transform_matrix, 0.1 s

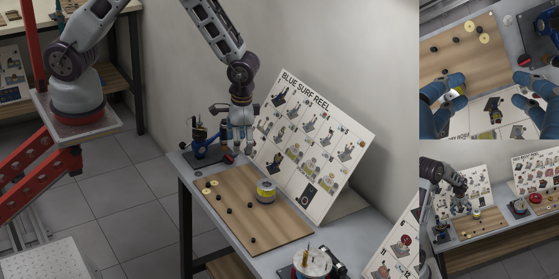R 603 -381 131, -1 1 -100, 34 94 0, 64, tips 18 -40 142, 18 40 141, -18 40 141, -18 -40 141. Base. Camera -119 -1538 1105, 39 72 -58, 88 -47 1
matrix: -0.940 0.342 -0.009 0.603 0.342 0.940 0.008 -0.381 0.011 0.004 -1.000 0.131; gripper: 0.064; thumb: 0.018 -0.040 0.142; index: 0.018 0.040 0.141; middle: -0.018 0.040 0.141; ring: -0.018 -0.040 0.141
base: 0.000 0.000 0.000

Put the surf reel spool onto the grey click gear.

matrix: -0.942 0.334 -0.001 0.617 0.334 0.942 0.003 -0.435 0.002 0.003 -1.000 0.110; gripper: 0.063; thumb: 0.018 -0.039 0.141
